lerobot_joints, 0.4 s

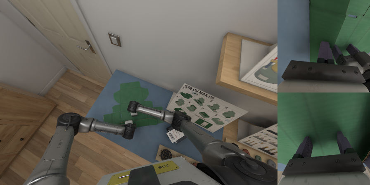R joints 24 11 -67 83 26 -84 -25, 367 1 15, 0 0 -100, -100 5 0, 70. L joints 50 21 -120 112 19 -78 22, 262 51 51, 29 -1 -96, 96 -6 29, 0. Torso joints 628. Base. Head -12 69. Camera 216 -11 852, 36 -7 -93, -20 -98 0
{"right_j1.pos": 23.6, "right_j2.pos": 10.7, "right_j3.pos": -66.8, "right_j4.pos": 83.2, "right_j5.pos": 26.0, "right_j6.pos": -83.8, "right_j7.pos": -25.5, "right_grip.pos": 75, "left_j1.pos": 49.7, "left_j2.pos": 20.6, "left_j3.pos": -119.8, "left_j4.pos": 112.0, "left_j5.pos": 19.1, "left_j6.pos": -78.0, "left_j7.pos": 22.1, "left_grip.pos": 0, "t1.pos": 628.5, "forward.pos": 0.0, "left.pos": 0.0, "turn_left.pos": 0.0, "pan.pos": -11.5, "tilt.pos": 68.8}

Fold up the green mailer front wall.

{"right_j1.pos": 22.6, "right_j2.pos": 10.8, "right_j3.pos": -67.3, "right_j4.pos": 81.7, "right_j5.pos": 25.2, "right_j6.pos": -81.8, "right_j7.pos": -25.2, "right_grip.pos": 75, "left_j1.pos": 52.8, "left_j2.pos": 23.1, "left_j3.pos": -118.3, "left_j4.pos": 122.6, "left_j5.pos": 28.1, "left_j6.pos": -82.5, "left_j7.pos": 22.2, "left_grip.pos": 0, "t1.pos": 627.4, "forward.pos": -0.2, "left.pos": -0.1, "turn_left.pos": 0.0, "pan.pos": -11.6, "tilt.pos": 68.7}
